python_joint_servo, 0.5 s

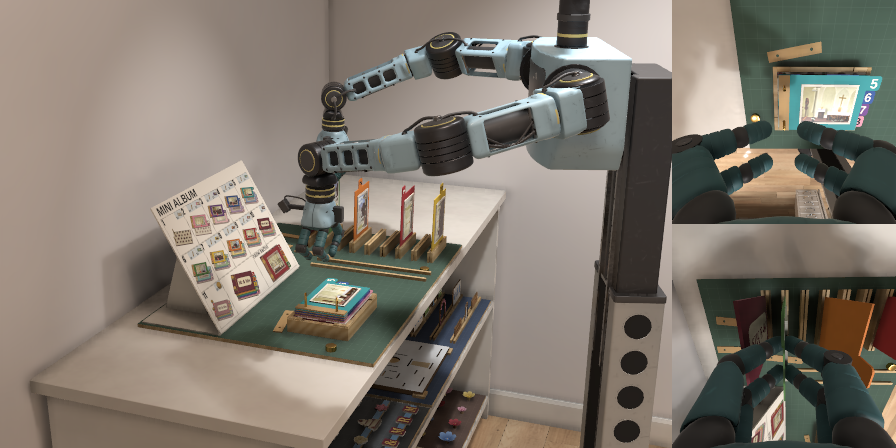R joints 92 46 -121 54 -71 66 21, 576 -427 1005, 3 -1 -100, -95 30 -3, 0, tips 19 -6 129, 19 6 130, -19 6 130, -19 -5 131. L joints 77 27 -94 69 -97 77 -64, 560 150 989, 0 0 -100, -30 -95 0, 21, tips 19 19 109, 19 -18 109, -19 -18 109, -19 18 110. Torso joints 850. Base. Camera 410 1934 1669, 6 -95 -32, -100 -6 0
right.servo_j([1.611, 0.798, -2.108, 0.938, -1.245, 1.153, 0.372])
right.gripper.move(0.000)
right.move_thumb(0.019, -0.006, 0.129)
right.move_index(0.019, 0.006, 0.130)
right.move_middle(-0.019, 0.006, 0.130)
right.move_ring(-0.019, -0.005, 0.131)
left.servo_j([1.352, 0.469, -1.635, 1.206, -1.701, 1.344, -1.119])
left.gripper.move(0.021)
left.move_thumb(0.019, 0.019, 0.109)
left.move_index(0.019, -0.018, 0.109)
left.move_middle(-0.019, -0.018, 0.109)
left.move_ring(-0.019, 0.018, 0.110)
torso.move(0.850)
base.move(0.000, 0.000, 0.000)

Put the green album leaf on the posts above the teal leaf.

right.servo_j([1.633, 0.650, -2.043, 0.821, -1.158, 1.316, 0.467])
right.move_thumb(0.019, 0.017, 0.114)
right.move_index(0.019, -0.028, 0.103)
right.move_middle(-0.019, -0.030, 0.102)
right.move_ring(-0.019, 0.031, 0.101)
left.servo_j([1.352, 0.468, -1.634, 1.203, -1.700, 1.344, -1.122])
left.move_thumb(0.019, 0.018, 0.109)
left.move_middle(-0.019, -0.019, 0.109)
left.move_ring(-0.019, 0.018, 0.109)
